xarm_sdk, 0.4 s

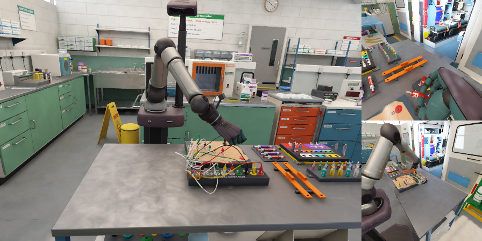R 536 371 148, -35 48 -80, 81 59 0, 1, tips 18 34 107, 19 55 108, 6 45 63, -10 43 55, -22 42 51. Base. Camera 1384 43 506, -95 8 -30, 7 100 5
arm.set_servo_cartesian([535.9, 371.0, 147.6, 179.8, -36.6, 125.9])
arm.set_gripper_position(6)
arm.move_thumb(17.6, 34.1, 107.1)
arm.move_index(18.7, 54.8, 108.2)
arm.move_middle(6.4, 44.6, 62.6)
arm.move_ring(-10.0, 42.9, 55.3)
arm.move_little(-22.3, 41.6, 51.1)
base.move(0.0, 0.0, 0.0)

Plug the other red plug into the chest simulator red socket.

arm.set_servo_cartesian([523.1, 385.2, 139.8, 179.5, -37.0, 126.1])
arm.set_gripper_position(5)
arm.move_thumb(18.5, 43.1, 103.1)
arm.move_index(20.2, 46.9, 103.4)
arm.move_middle(6.4, 44.9, 63.4)
arm.move_ring(-10.1, 43.0, 55.3)
arm.move_little(-21.6, 41.0, 51.5)
base.move(0.0, -0.1, 0.0)
